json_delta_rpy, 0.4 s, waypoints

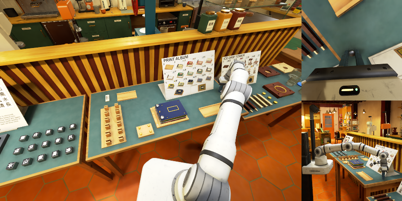R 760 -293 7, 0 0 -100, -2 100 0, 21. Base. Head 9 49. Camera 1 162 667, 65 10 -75, 16 -99 0

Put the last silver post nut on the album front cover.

{"arm": {"position": {"x": 0.2, "y": 0.0, "z": 5.0}, "rotation": {"roll": 0.0, "pitch": -0.1, "yaw": 0.0}, "grip": 0.00}}
